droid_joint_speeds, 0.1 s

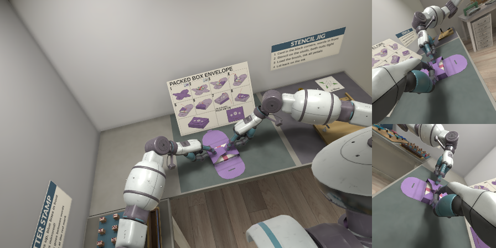R joints 93 37 -68 101 88 -59 -27, 700 26 25, -1 11 -99, 15 98 10, 0, tips 45 96 117, 40 136 150, 7 50 80. L joints 71 57 -39 101 102 -67 -48, 688 257 29, 1 -18 -98, -26 95 -17, 0, tips 44 -96 117, 40 -136 149, 8 -50 81. Torso joints 367. Base. Camera -7 311 991, 70 -4 -71, -26 -95 -20

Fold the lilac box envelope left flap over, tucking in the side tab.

[0.00, 0.00, 0.00, 0.00, 0.00, 0.00, 0.00, 1.00, 0.000, 0.000, 0.000, 0.000, 0.000, 0.000, 0.000, 0.000, 0.000, 0.00, 0.00, 0.00, 0.00, 0.00, 0.00, 0.00, 1.00, 0.000, 0.000, 0.000, 0.001, 0.012, 0.004, 0.000, 0.000, 0.000, 0.000, 0.000, 0.000, 0.00]
